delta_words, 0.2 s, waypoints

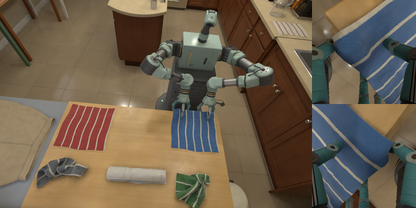R 248 994 633, -4 85 -52, 6 53 85, 83, tips 0 -51 147, 42 24 147, -42 24 147. L 429 995 618, -4 85 -53, -6 -53 -85, 74, tips 0 47 146, 38 -23 146, -38 -23 146. Base. Camera 1848, 6 82 58, 100 -7 0

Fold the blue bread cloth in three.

R right 1 up 3 away 1 close 8t500505500i496497500m504498500 L up 4 away 2 tipaway 0 close 45t500479496i475515492m525515492 B500500500
